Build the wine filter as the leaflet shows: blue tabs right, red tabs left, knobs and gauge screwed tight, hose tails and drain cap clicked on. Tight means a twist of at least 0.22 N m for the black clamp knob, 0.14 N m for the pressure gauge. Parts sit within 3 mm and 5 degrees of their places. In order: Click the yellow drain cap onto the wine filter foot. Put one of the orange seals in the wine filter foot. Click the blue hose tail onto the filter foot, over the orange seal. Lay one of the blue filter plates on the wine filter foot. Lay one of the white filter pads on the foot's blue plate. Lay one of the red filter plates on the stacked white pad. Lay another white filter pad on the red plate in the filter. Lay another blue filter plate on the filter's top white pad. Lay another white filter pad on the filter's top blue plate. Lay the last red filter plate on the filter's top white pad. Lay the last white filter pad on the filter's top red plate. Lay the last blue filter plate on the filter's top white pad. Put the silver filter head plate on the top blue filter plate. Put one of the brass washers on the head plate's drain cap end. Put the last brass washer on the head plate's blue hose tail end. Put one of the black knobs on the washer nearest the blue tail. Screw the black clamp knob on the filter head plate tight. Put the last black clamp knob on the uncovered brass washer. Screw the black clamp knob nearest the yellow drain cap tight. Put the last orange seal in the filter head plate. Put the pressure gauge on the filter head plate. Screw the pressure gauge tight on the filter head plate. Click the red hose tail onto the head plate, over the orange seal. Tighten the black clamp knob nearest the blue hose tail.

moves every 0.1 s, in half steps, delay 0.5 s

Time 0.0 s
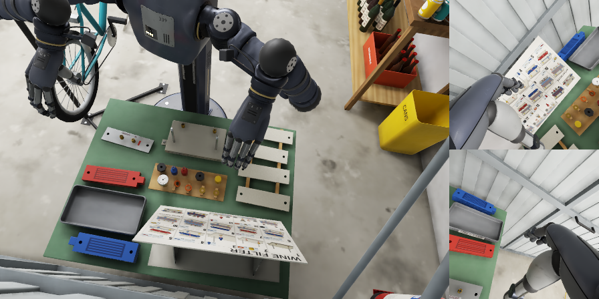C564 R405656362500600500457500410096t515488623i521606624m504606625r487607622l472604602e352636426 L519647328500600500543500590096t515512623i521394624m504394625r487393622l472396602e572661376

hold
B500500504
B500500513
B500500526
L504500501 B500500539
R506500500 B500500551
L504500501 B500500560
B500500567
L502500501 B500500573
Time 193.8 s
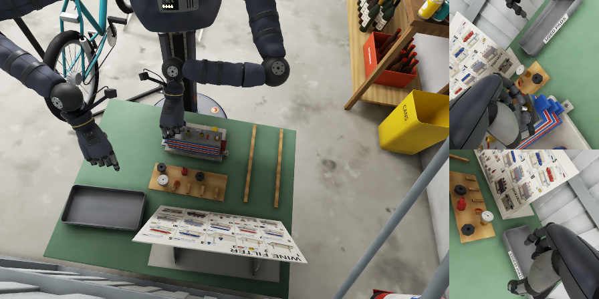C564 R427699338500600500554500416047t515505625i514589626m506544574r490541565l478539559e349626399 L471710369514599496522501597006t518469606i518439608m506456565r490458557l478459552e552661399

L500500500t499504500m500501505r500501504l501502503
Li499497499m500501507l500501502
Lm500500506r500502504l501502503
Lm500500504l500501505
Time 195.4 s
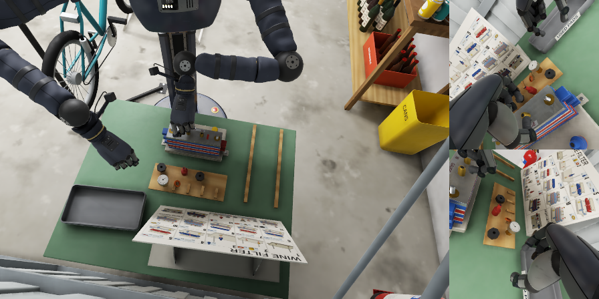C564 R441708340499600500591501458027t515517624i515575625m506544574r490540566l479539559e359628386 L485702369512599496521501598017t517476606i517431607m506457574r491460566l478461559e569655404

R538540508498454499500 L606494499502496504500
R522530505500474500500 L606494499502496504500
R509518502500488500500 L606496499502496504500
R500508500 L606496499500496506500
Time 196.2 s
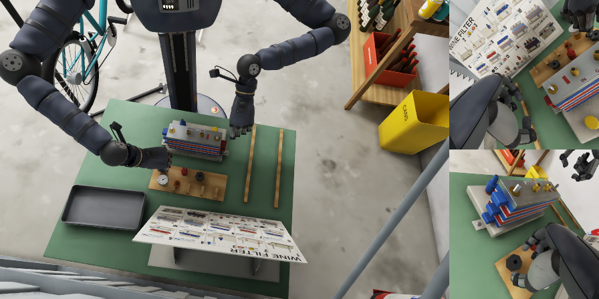C564 R461725344500600500592500539027t515518625i515576626m506544574r490541566l479539559e382644373 L530701367505600499516501599017t517476606i517431607m506457574r491460566l478461559e602642437

L538498498
L517498499500500500500
hold
hold
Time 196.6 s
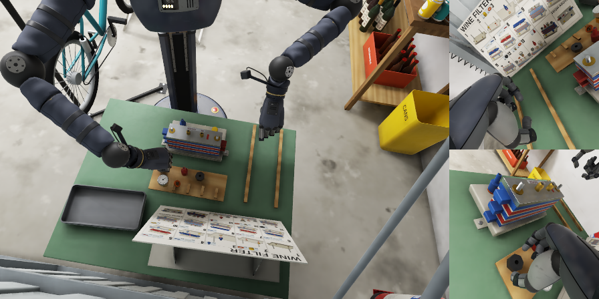C564 R461725344500600500592500539027t515518625i515576626m506544574r490541566l479539559e382644373 L552700367501600500514500599017t517476606i517431607m506457574r491460566l478461559e608634451

R500504500
R500510500
R500520500
R498524499
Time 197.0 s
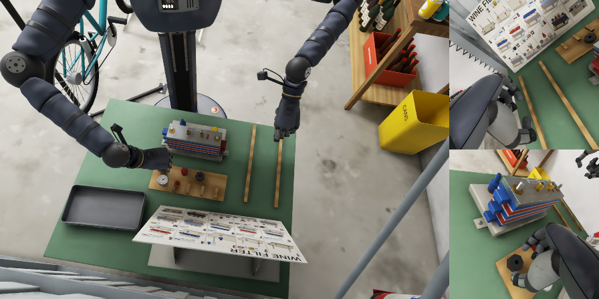C564 R461725344500600500592500539027t515518625i515576626m506544574r490541566l479539559e382644373 L559699366500600500513500599017t517476606i517431607m506457574r491460566l478461559e609633454

R500520500
R500514500
hold
R500502500
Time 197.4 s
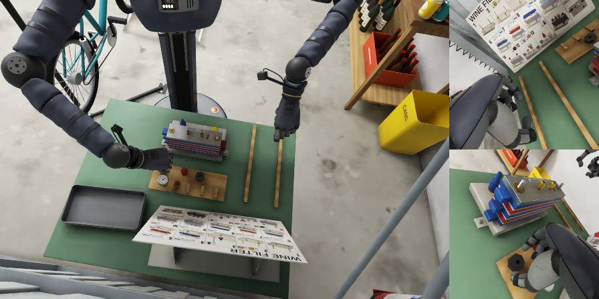C564 R461727344500600500592500539027t515518625i515576626m506544574r490541566l479539559e383645373 L559699366500600500513500599017t517476606i517431607m506457574r491460566l478461559e609633454

hold
Rt500505500i500494500
hold
Rt500505500i500494500
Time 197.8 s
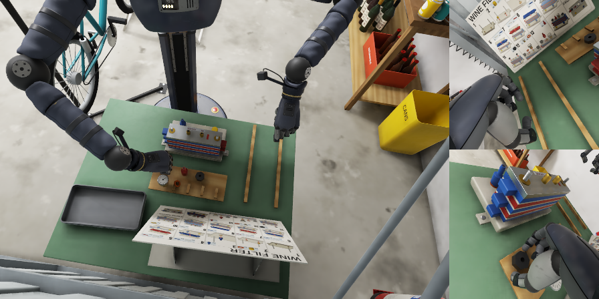C564 R461731343500600500592500539027t515518625i515576626m506544574r490541566l479539559e384647373 L559699366500600500513500599017t517476606i517431607m506457574r491460566l478461559e609633454

Rt500505500i500494500
Rt500504500i500494500
Rt500501499i500497499
Rt500506499i501493498m500500498r500500498l500500499
Rt500509498i501491497m500500497r500500497l500500497
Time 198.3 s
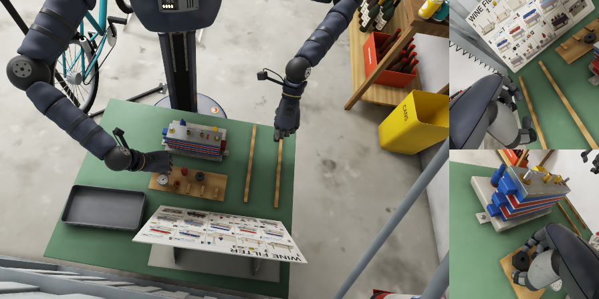C564 R461731344500600500592500539019t515522625i515570626m506544574r490541566l479539559e384647373 L559699366500600500513500599017t517476606i517431607m506457574r491460566l478461559e609633454

Rt501510498i501492498m500500497r500500497
Rt501510498i501492498m500500497r500500497l501500497
R500492500m500500497r500500497
R502478501m500500497r500500497l501501498
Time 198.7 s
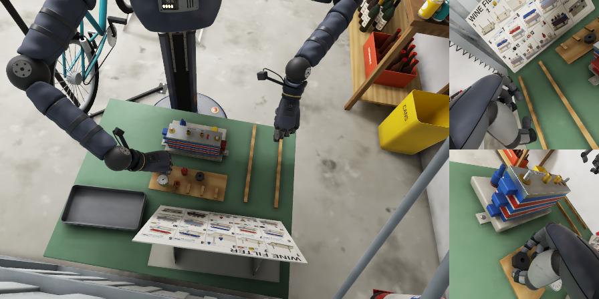C564 R461731344500600500592500539018t515523624i515567625m506544574r490541566l479539559e384647373 L559699366500600500513500599017t517476606i517431607m506457574r491460566l478461559e609633454

R503456505m500500497r500500497l500500498
R504432514500498500500e479458497
R508416525m500500497r500501497l500500498
R513414537500496500500
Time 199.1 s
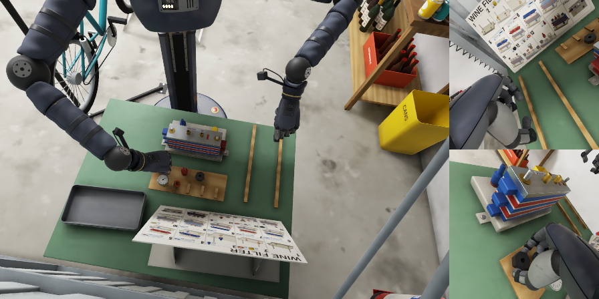C564 R461731344500600500592500539016t515524624i515567625m506544570r490540562l479539556e384647373 L559699366500600500513500599017t517476606i517431607m506457574r491460566l478461559e609633454

R517418551m500500497r500501498l500501498
R520426559500496500500e483458501
R524436568502494501500
R524446570503494500500t502509498m500501499r500501499l500501499
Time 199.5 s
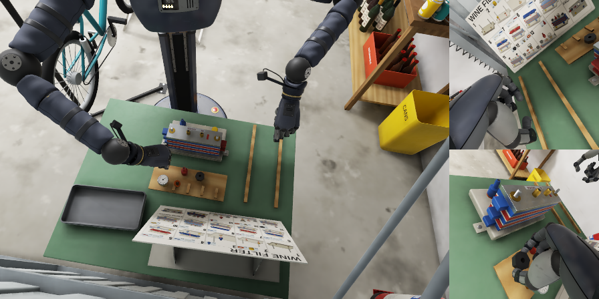C564 R462717346500600500592500540016t515524624i515567625m507544566r490540559l479540553e379639373 L559699366500600500513500599017t517476606i517431607m506457574r491460566l478461559e609633454

R522464564501496498500
R517488548500496500500
R511508530
R505516515 L500500500
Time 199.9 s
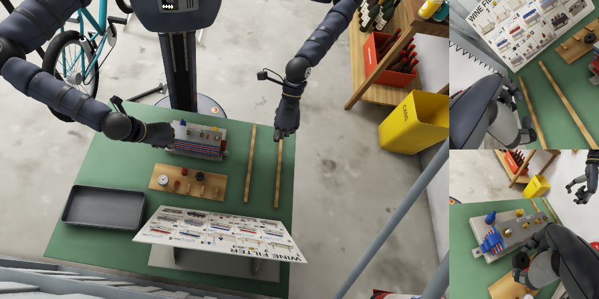C564 R466701359500600499590500543016t515524624i515567625m507544564r490541557l478541551e376631373 L559699366500600500513500599017t517476606i517431607m506457574r491460566l478461559e609633454

R502514504
hold
hold
hold
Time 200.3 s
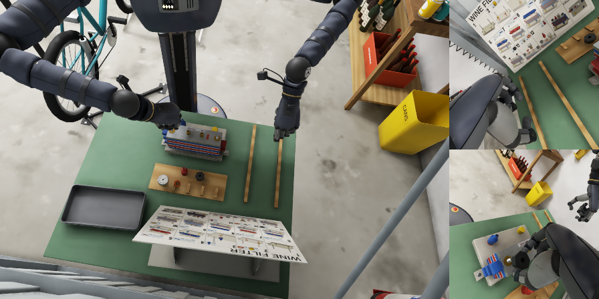C564 R470697369500600499589500546017t516524624i515567625m507545563r490542556l478541551e376629373 L559699366500600500513500599017t517476606i517431607m506457574r491460566l478461559e609633454

R500502500t501514497i502487497r499501500l500500501
Rt501518496i502484496
R502506501i502483495
R502508501l501500500
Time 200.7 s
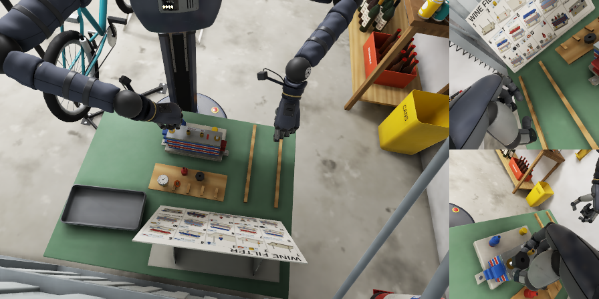C564 R470699370500600500589500546017t516524624i515567625m507545563r490542556l478541551e376630373 L559699366500600500513500599017t517476606i517431607m506457574r491460566l478461559e609633454

R502510501t502517495
R500512500e505496497
R500512500e505496497
R500512500e503506500
R499512502
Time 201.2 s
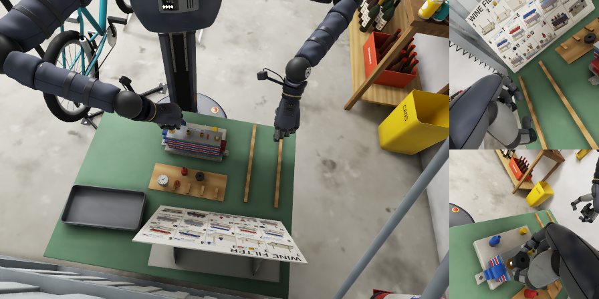C564 R470700370500600500589500546016t515525624i515567625m507545563r490543556l478542551e376631373 L559699366500600500513500599017t517476606i517431607m506457574r491460566l478461559e609633454

R500508500
R500506500
hold
hold
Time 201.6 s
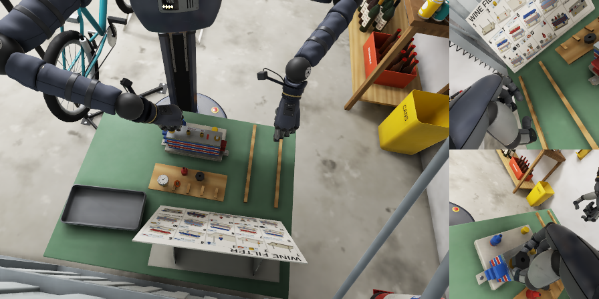C564 R470703370500600500589500546016t515525624i515567625m507545563r490543556l478542551e377631372 L559699366500600500513500599017t517476606i517431607m506457574r491460566l478461559e609633454

R502502501500512500500
R500502500500526500500
R500502500500544500500
R500502500502560501500
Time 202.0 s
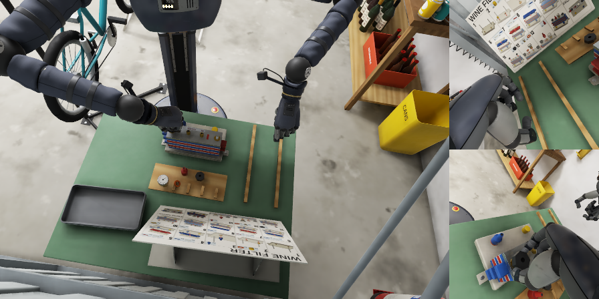C564 R470704370500600500589500546016t516525624i515566625m507545563r490543556l478542551e377632373 L559699366500600500513500599017t517476606i517431607m506457574r491460566l478461559e609633454

R500502500502568501500e472508518
R500502500500570500500e470550529
R500502500498572499500e473572535
R498502499498574499500
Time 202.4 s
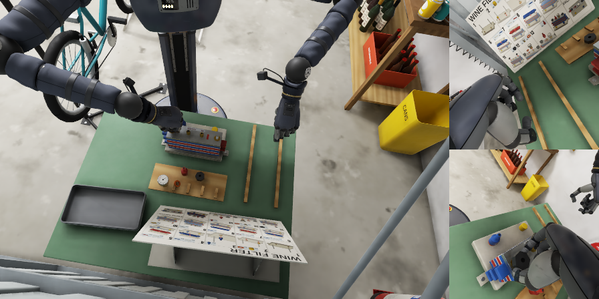C564 R470704370500600500596500529016t515525624i515566625m507545563r490543556l478542551e375631374 L559699366500600500513500599017t517476606i517431607m506457574r491460566l478461559e609633454

R498502499500564500500
R500502500500546500500t503517496i503484496
R500500500500526500500t501508498i501493498
Rt501500500i500501500
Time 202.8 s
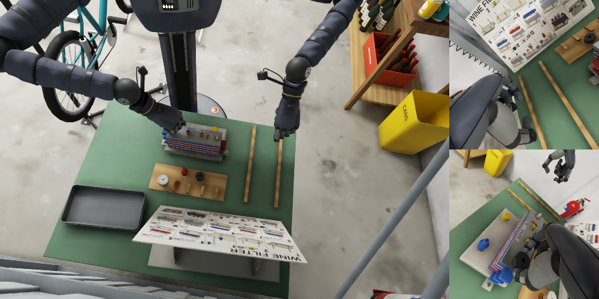C564 R470704370499600500598501479016t514525624i515566625m507545563r490543556l478542551e369638379 L559699366500600500513500599017t517476606i517431607m506457574r491460566l478461559e609633454

R499498502t500499500i499502500
R497498503t501498500i500503500
R495498503t500496500i500503500
R490496505t500491500i500509500m500499503r500499502l500499501
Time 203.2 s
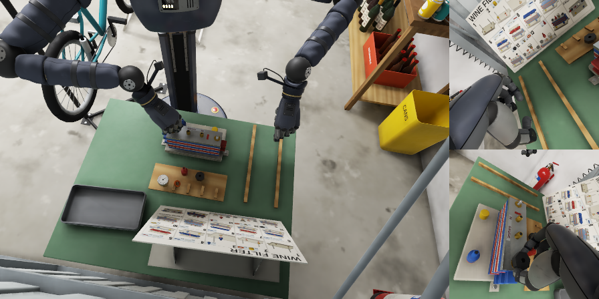C564 R470704370500600500585500447016t514524624i515566625m507545563r490543556l478542551e369645381 L559699366500600500513500599017t517476606i517431607m506457574r491460566l478461559e609633454

R490496505498500499500t500492500i500512500m500499507r501497504l501497503
Rt501494500i500510499m500498507r500498506l500498505
Ri500503500m500500506r500499503l500499503
Rm500500505r500500502l500500502
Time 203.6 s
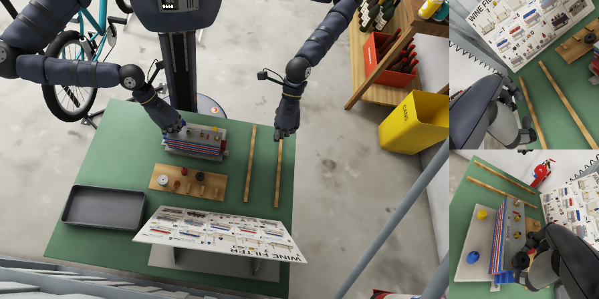C564 R470704370500600500584500446021t514522624i515571625m507545563r490543556l478542551e369645382 L559699366500600500513500599017t517476606i517431607m506457574r491460566l478461559e609633454

Rr500500502l501500502
R481500497i500499500
R454500492r500500502l501500502
R442500503500502500500r500500502l500500502
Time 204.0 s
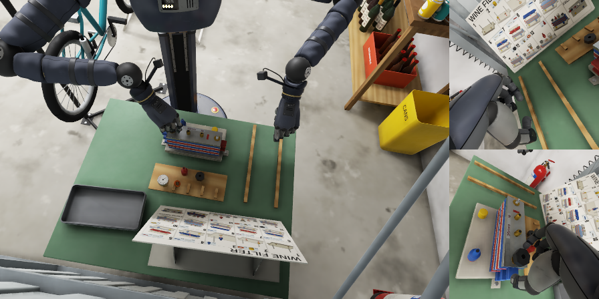C564 R469703371500600500584499446034t515514624i515582625m507543571r490540562l478539556e367645383 L559699366500600500513500599017t517476606i517431607m506457574r491460566l478461559e609633454

R448502527r500500502
R474502546i501494500
R507500556502498501500i502492500r500500501
R539500544i503494500
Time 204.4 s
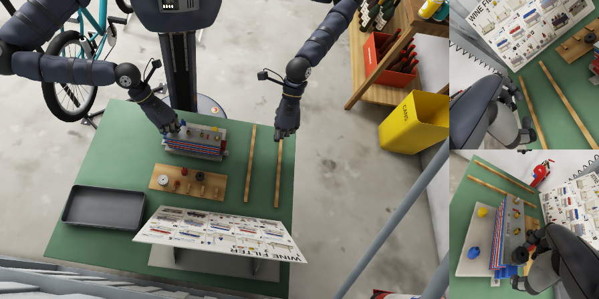C564 R465703370500600500584499446035t515513624i515583625m507543574r490540564l479539558e364643385 L559700366500600500513500599017t517476606i517431607m506457574r491460566l478461559e609633454

R559502514i502501501 L506502502
R551502478i501502501
R526502451i500506501
R492500448i499506500
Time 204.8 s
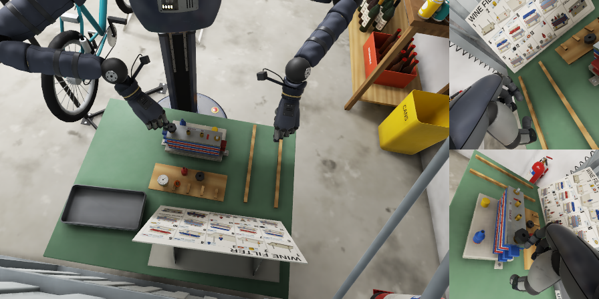C564 R458703377500600499583499445032t515513624i514577625m507543574r490540566l478539559e358643391 L559699366501600500513500599017t517476606i517431607m506457574r491460566l478461559e609633454

R458500457i499506500e467470517 L496498499
R444502486i498500499e454472532
R446502523e453482539
R473500548i499493500e475498526
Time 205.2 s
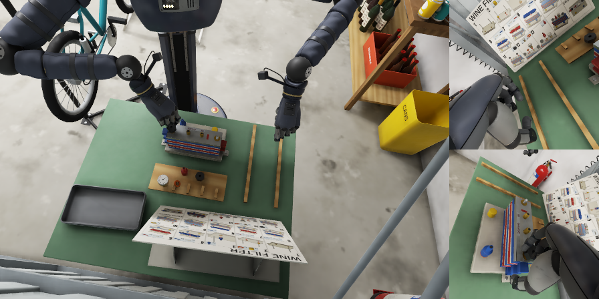C564 R468704375500600500585500447031t515513624i518575626m507543574r490540566l478539559e366646384 L560700367500600500513500599017t517476606i517431607m506457574r491460566l478461559e609633455

R508500559i501490500e503514503
R539500547i503492501
R561502515
R551502478i501502500
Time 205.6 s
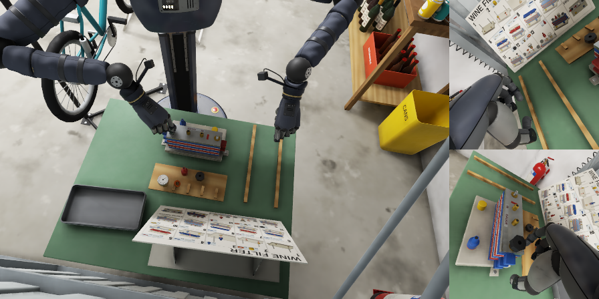C564 R459704371500600499584500446037t515513624i514588625m507543574r490540566l478539559e359641389 L559700366500600500513500599017t517476606i517431607m506457574r491460566l478461559e609633454

R524502450i500506500
R489500448i499506500
R457500458i498506500
R444502489i498500500
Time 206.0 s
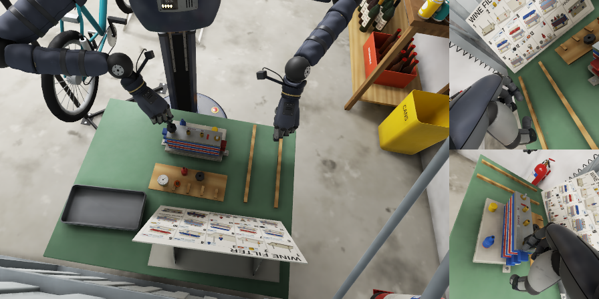C564 R464704379500600500584500446030t515513624i516573625m507543574r490540566l478539559e363646387 L559699367501600500513500599017t517476606i517431607m506457574r491460566l478461559e609633454

R448502524i498495500
R473502548i499492500
R506500558i502490500
R538500548i502492500e531522476
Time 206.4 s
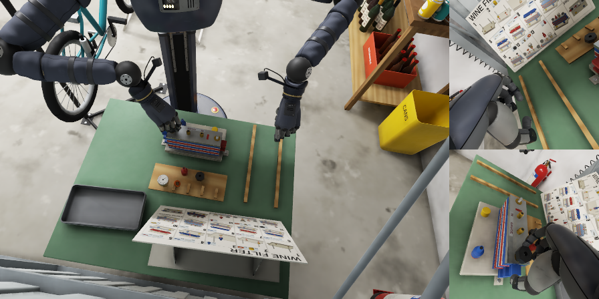C564 R465704370500600500584500446036t515513624i516586625m507543574r490540566l478539559e364644386 L559700366500600500513500599017t517476606i517431607m506457574r491460566l478461559e609633454

R559502517i502501501e552524458
R551502478i501502501
R527502450i500506501
R507500451i499505500
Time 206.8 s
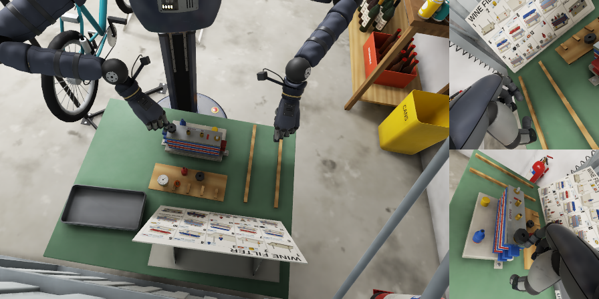C564 R458704377500600500583500445032t515513624i514576625m507543574r490540566l478539559e358643391 L559699366501600500513500599017t517476606i517431607m506457574r491460566l478461559e609633454

R500500466i498506500
R502500488
Ri500501500
Ri500499500
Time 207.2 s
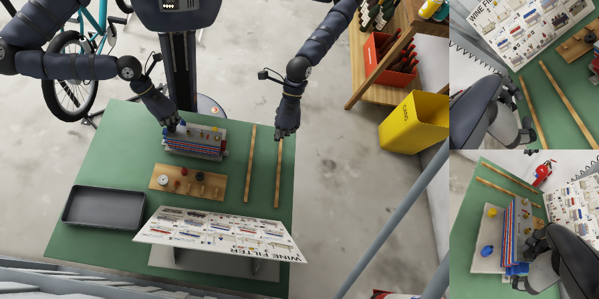C564 R469704375500600500584500446031t515513624i517576626m507543574r490540566l478539559e367646384 L560700367500600500513500599017t517476606i517431607m506457574r491460566l478461559e609633454

L500500500
hold
hold
R471500494
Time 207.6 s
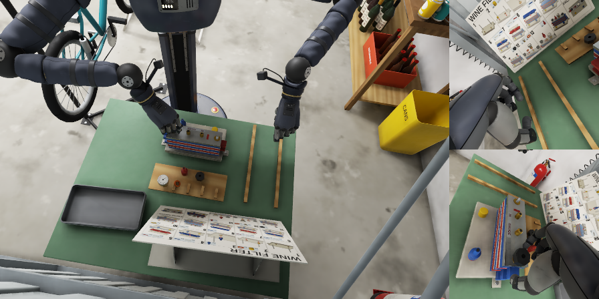C564 R469704371500600500584500446034t515513624i515581626m507543574r490540566l478539559e368646383 L559699366500600500513500599017t517476606i517431607m506457574r491460566l478461559e609633454

R446498493
R441498510
R456500536
R487502552i501493499
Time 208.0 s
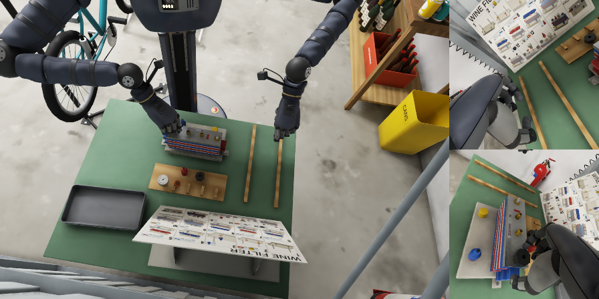C564 R469704371500600500584500446034t515513624i515580626m507543574r490540566l478539559e368646383 L559699366500600500513500599017t517476606i517431607m506457574r491460566l478461559e609633454

R520502554i503492500
R548500533e540524468
R561500499e552520455
R543500465i500503500 L504502498
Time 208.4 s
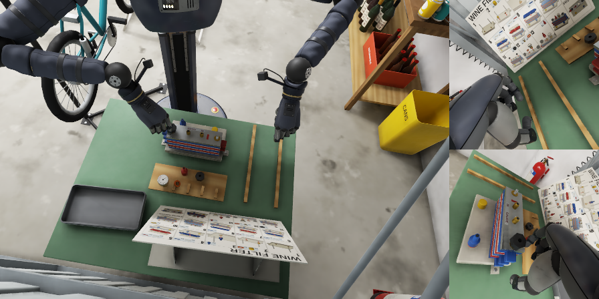C564 R458704372500600499584500445036t515513624i513585625m507543574r490540566l478539559e358642391 L559699366500600500513500599017t517476606i517431607m506457574r491460566l478461559e609633454

R514502446i500507500
R475502450i498508500 L496498499
R448500466i498504500
R443500502i498499500
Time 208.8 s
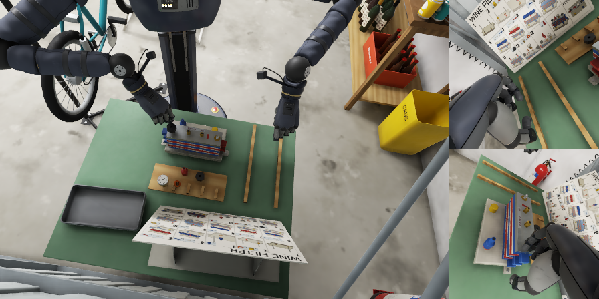C564 R465704379500600500584500446030t515513624i516573625m507543574r490540566l478539559e364646386 L559699367500600500513500599017t517476606i517431607m506457574r491460566l478461559e609633454

R457500535i499494500
R489502553i500492500
R521500555i502491501
R550500534i502496501
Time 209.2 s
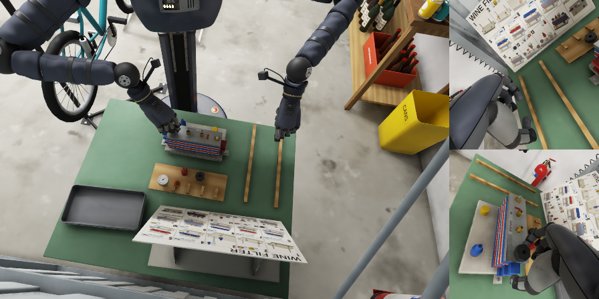C564 R463704370500600500584500446037t515513624i516587625m507543574r490540566l478539559e363643386 L559700366500600500513500599017t517476606i517431607m506457574r491460566l478461559e609633454

R559502498i502502501e552522458 L506502500
R543502465i501504500e541504464
R514502446i500508500 L501502498
R478500449i498508500
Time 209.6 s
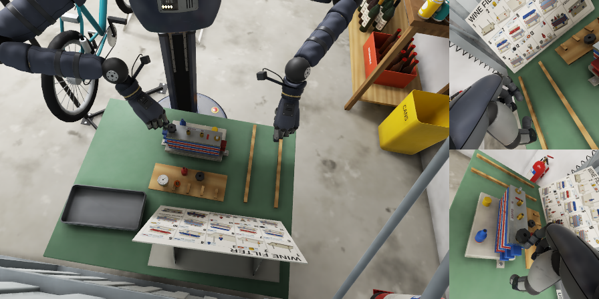C564 R459704378500600500584500445032t515513624i514576625m507543574r490540566l478539559e359644391 L558699366501600500514500599017t517476606i517431607m506457574r491460566l478461559e609633454

R446500465i498506500 L496498499
R433500498i498499500
R439500535i498494500
R479500561i499492500
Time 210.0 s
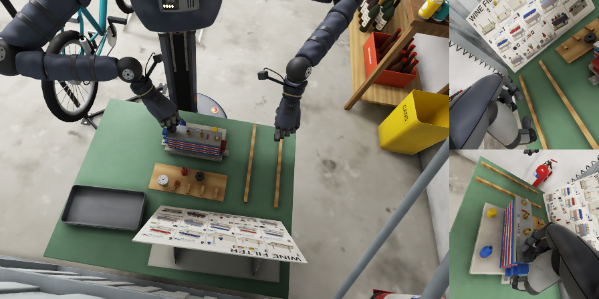C564 R468704375500600501585500447032t515513624i518577625m507543574r490540566l478539559e367646384 L560700367500600500513500599017t517476606i517431607m506457574r491460566l478461559e609633455

R528500566i500495500
R564500533i501498500 L503502500
R576500491i501500500e572530443
R552500452e552504455 L501502498
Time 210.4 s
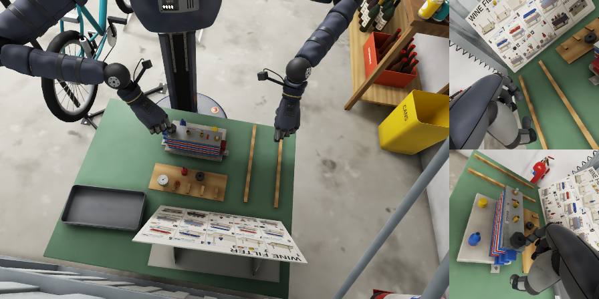C564 R457705373500600500584500446036t515513624i514585625m507543574r490540566l478539559e357641392 L559699366500600500513500599017t517476606i517431607m506457574r491460566l478461559e609633454

R516500435
R498498453 L496498502
hold
hold
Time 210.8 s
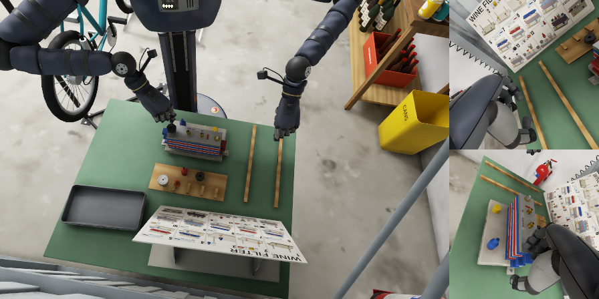C564 R467704380500600500584500446033t515513624i515580625m507543574r490540566l478539559e366648386 L559699366500600500513500599017t517476606i517431607m506457574r491460566l478461559e609633454

R500500500
R500500500498498499500t500504500i500496500 L503500500
R500500500498488499500t500506500i500494500 L502500501
R500502500500476500500t500503500i500497500
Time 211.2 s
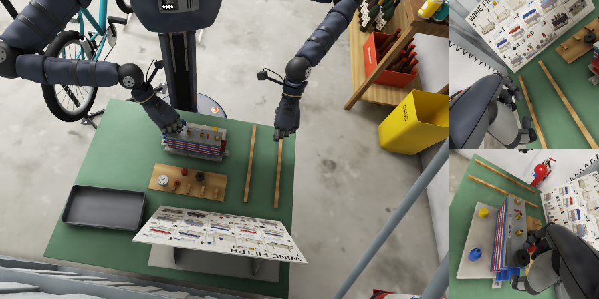C564 R469704371500600500584500446033t515513624i515580625m507543574r490540566l478539559e368646383 L559699366501600500513500599017t517476606i517431607m506457574r491460566l478461559e609633454

R501502498502454501500t501506499i501494499r500500499
R504502498502436501500t500499500i500501500r500500501 L498500499
R504502495500430500500r500500501
R504500495500430497500
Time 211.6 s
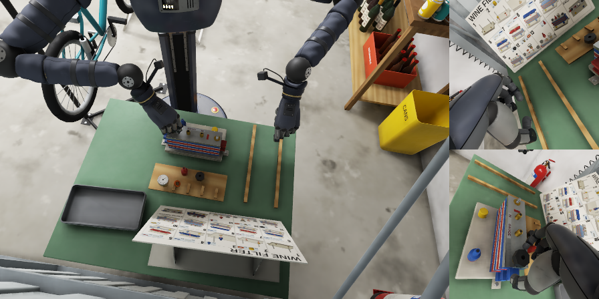C564 R469704371500600499585499447031t515515624i515578625m507543574r490540566l478539559e368646383 L559699366500600500513500599017t517476606i517431607m506457574r491460566l478461559e609633454

R504498495500446497500
R504498498500464497500t500504500i500496500r500500499
R502500501500480500500t500505500i500495500
Ri500495500
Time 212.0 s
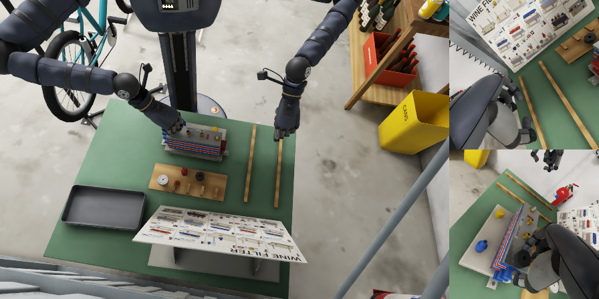C564 R469705370499600500599501488026t515518624i515576625m507543574r490540566l478539559e368639380 L559699366500600500513500599017t517476606i517431607m506457574r491460566l478461559e609633454

Rt500504500i500495500
Ri500495500
Rt500503500i500495500
Rt500503500i500497500
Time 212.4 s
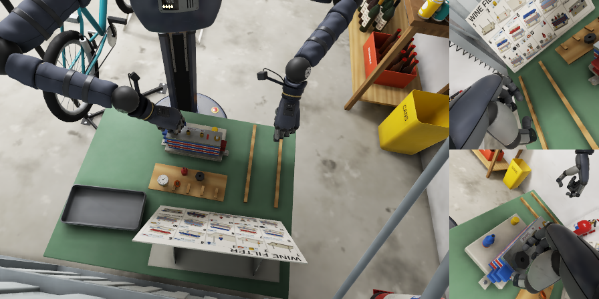C564 R470705370501600500598499518023t515520624i515573625m507543574r490540566l478539559e371637377 L559699366500600500513500599017t517476606i517431607m506457574r491460566l478461559e609633454

Rt500499500i500498499
Rt501507499i501491498m500500499r500500499
Rt501516496i502482495m500500497r500500497l501500497
R500500500500502500500t502522494i503477493
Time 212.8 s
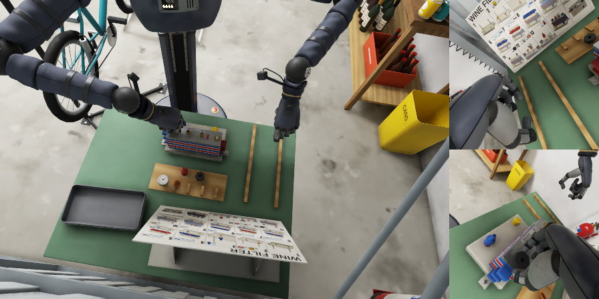C564 R470705370500600500598500518017t515524624i515568626m507543574r490540566l478539559e371637377 L559699366500600500513500599017t517476606i517431607m506457574r491460566l478461559e609633454

R498500499500508500500m500500497r500500497e497492500
R498500499500518500500t503522493i504478492m500500497r500500497l501501498 L500500500
R498500499500532500500m500500497l501501498
R497500500500544500500m500500497r500500497l500500498
R497500500500552500500t503522494m500500497l500500498
R499500502500556500500m500500497r500501497l500500498
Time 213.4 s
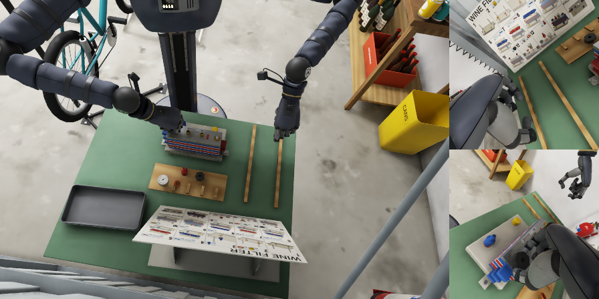C564 R470705370501600500599500516015t514525624i515566625m507543571r490540563l479539557e371636377 L559699366500600500513500599017t517476606i517431607m506457574r491460566l478461559e609633454

R500500500500558500500
R498500499499556502500t506521494m500501498l500501498
R498500499499550502500
R498500499500540500500t507522494m500501498r499501499
